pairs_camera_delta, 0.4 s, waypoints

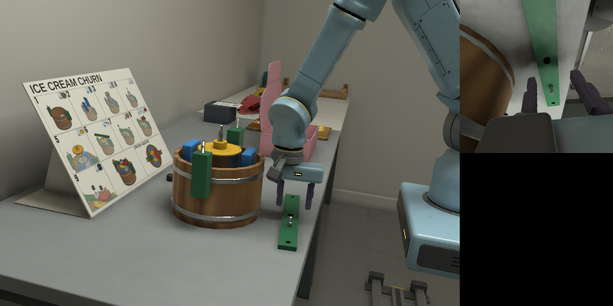R 114 102 954, -7 96 28, 98 12 -14, 50. Base. Camera 407, 7 -96 -28

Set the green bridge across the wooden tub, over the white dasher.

position x=+0 y=+35 z=+10 rotation rx=+0.0 ry=+0.0 rz=-0.1 | base forward=+0 left=+0 turn_left=+0.0
